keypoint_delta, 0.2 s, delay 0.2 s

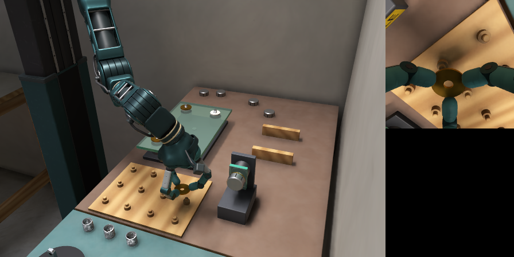R -45 565 666, 0 100 -1, -100 0 0, 33, tips 0 -26 137, 21 12 137, -20 12 136. Base. Camera 619, -2 51 86, 100 3 0

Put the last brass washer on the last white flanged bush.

R525480593484500507515500496t500504498i494496496m506497496 B500500500
